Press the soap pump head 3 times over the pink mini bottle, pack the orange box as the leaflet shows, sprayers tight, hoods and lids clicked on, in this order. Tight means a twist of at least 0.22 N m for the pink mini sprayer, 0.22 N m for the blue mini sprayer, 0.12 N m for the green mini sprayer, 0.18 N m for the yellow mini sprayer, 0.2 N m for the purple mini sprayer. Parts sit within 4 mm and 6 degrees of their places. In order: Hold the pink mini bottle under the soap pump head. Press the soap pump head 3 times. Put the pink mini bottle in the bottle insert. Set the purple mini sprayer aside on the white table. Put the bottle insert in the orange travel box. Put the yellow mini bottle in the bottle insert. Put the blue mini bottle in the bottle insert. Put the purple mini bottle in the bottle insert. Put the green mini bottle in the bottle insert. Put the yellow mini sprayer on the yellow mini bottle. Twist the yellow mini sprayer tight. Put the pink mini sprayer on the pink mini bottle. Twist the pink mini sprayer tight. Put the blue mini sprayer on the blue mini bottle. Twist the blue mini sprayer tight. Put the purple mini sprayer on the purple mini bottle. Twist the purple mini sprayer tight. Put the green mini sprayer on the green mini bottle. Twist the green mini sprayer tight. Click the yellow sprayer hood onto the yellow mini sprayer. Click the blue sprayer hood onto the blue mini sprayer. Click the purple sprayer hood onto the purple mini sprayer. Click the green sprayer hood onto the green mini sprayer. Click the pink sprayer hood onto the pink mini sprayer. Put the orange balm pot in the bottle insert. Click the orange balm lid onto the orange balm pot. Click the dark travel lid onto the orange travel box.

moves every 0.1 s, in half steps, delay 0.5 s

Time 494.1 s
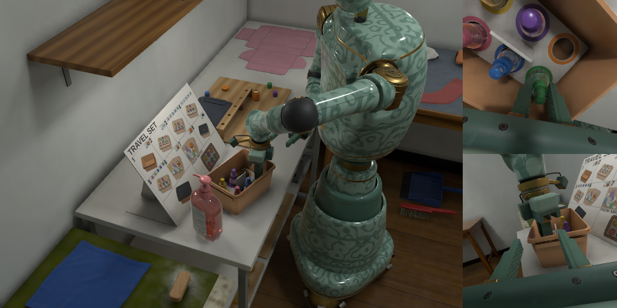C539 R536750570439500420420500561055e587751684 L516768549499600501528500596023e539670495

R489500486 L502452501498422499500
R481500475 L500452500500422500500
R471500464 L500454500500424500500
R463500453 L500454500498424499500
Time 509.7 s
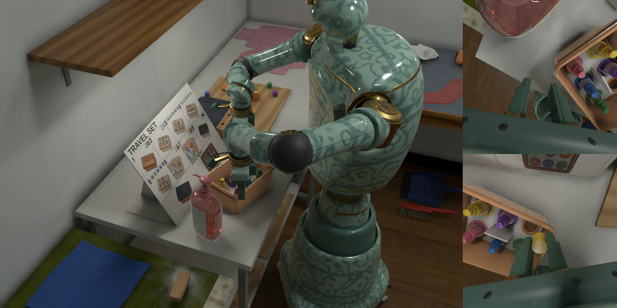C539 R503750565500600500505500600020e507715635 L501749507501600501503499600029e528662447

R475498455500568500500e483484458 L498464459498468499500
R472498448500576500500e483484452 L498458454497466501500
R471498446500580500500e483480452 L497456452497464501500
R473498447500582500500e486478451 L497456452498464499500
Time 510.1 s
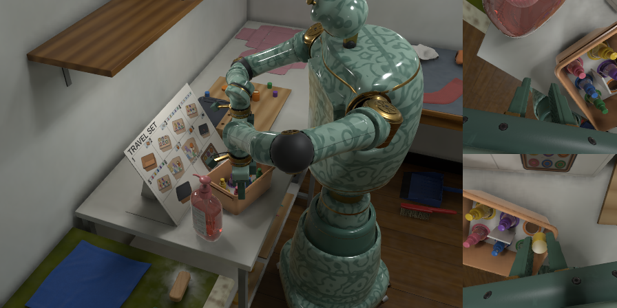C539 R502750564500600500512500599020e506715634 L501748506501600501500499600029e529661446

R473498447500580500500e489480450 L497458452498464499500
R473498447499578502500e491480451 L497458452497464501500
R474498452499572502500e494482457 L497458452497464501500
R477498460500562500500 L497458452500464500500
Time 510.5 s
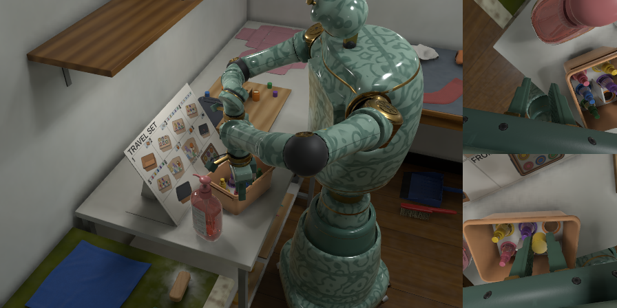C539 R497750555500600501557500582020e502711625 L500740497501600501478499598029e536658440

R485500471498544499500 L497462456500468500500
R492500480497526501500 L496468462498472499500
R496498494499512502500 L497476474498480499500
R498498499500504500500 L499484484497488501500
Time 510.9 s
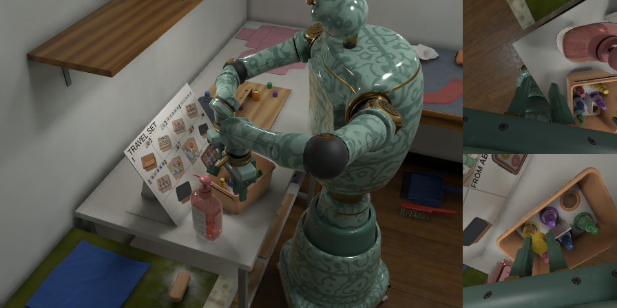C539 R490749542500600501596500528020e499705612 L499730485500600500449500586029e547654433

hold
L501498498500498500500
hold
hold
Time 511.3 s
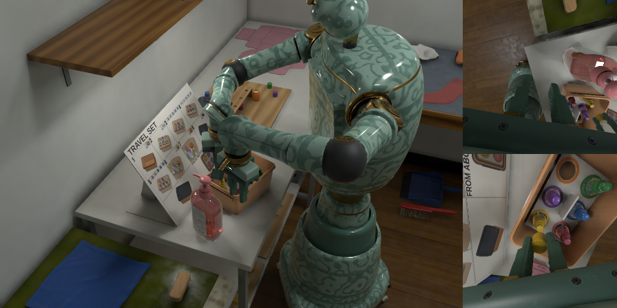C539 R486750536500600500600500499020e499703607 L498722476500600500431500572029e553652430

hold
hold
L500498500
R503498499
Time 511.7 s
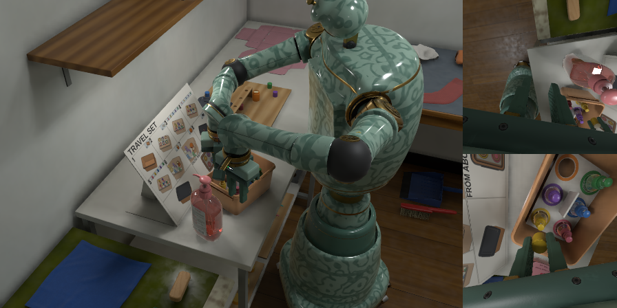C539 R486749536500600500600500498020e499703607 L498721474500600500428500569029e554652429

hold
hold
hold
R500506500
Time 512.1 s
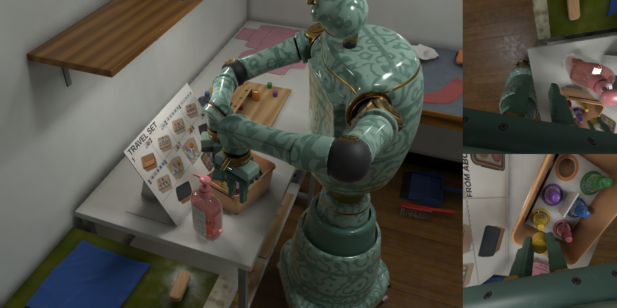C539 R486749536500600500600500498020e499703607 L498721474500600500428500569029e554652429

R502516501
R503526499502500501500
R503534499
R503536499
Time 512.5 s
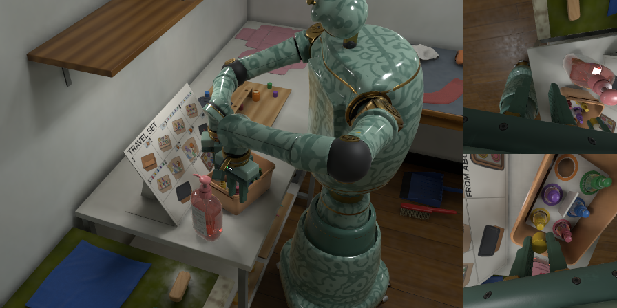C539 R487749536500600500600500498020e499703607 L498720474500600500428500569029e554652429

R502536501
R502530501
R502526501
R500524500
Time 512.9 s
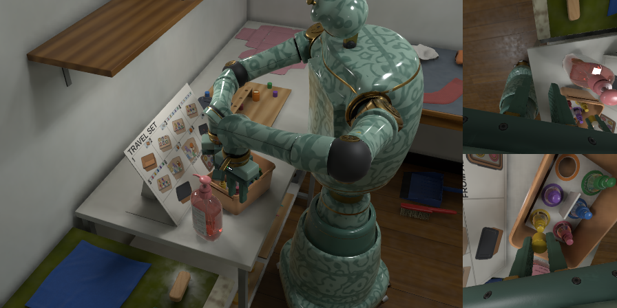C539 R487753536500600501600500498020e499705607 L498720474500600500428500569029e554652429

R502524501
R500520500
R500516500
R502516501 L500500500
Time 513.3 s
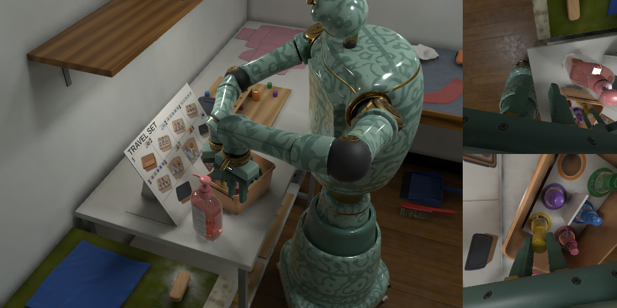C539 R487761536500600501600500498020e502709606 L498720474500600500428500569029e554652429

R502518501
hold
hold
R502516501
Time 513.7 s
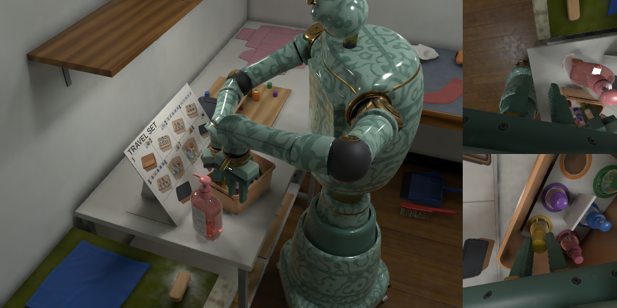C539 R487765536500600501600500498020e503712606 L498720474500600500428500569029e554652429

R502512501
R501508503
R501502503
R502494501e502504501
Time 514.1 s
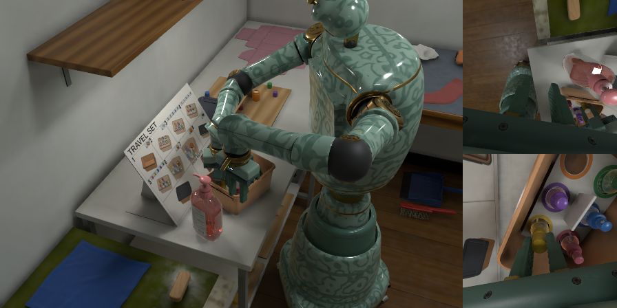C539 R487765536499600501600501498020e503712606 L498720474500600500428500569029e554652429

R502490501
R500488500
R500490500
hold
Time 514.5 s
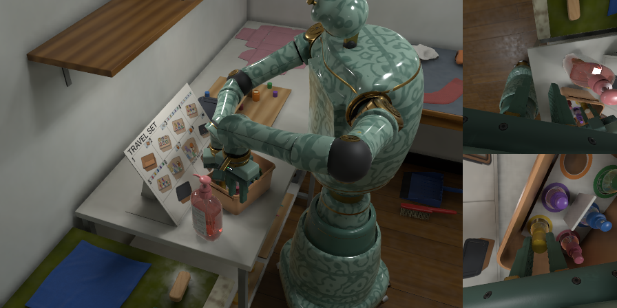C539 R487765536500600501600500498020e503712606 L498721474500600500428500569029e554652429

hold
hold
R502502501
R502504501
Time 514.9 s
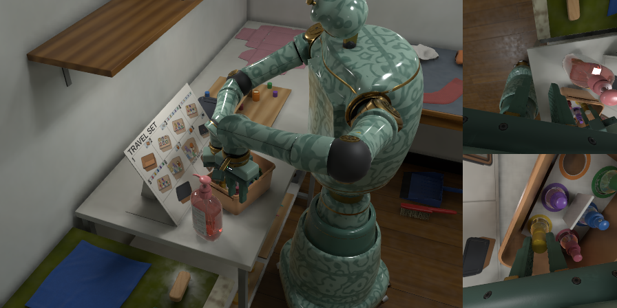C539 R487763536500600501600500498020e503712606 L498720474500600500428500569029e554652429

R500506500
R500508500
R502508501
R502506501
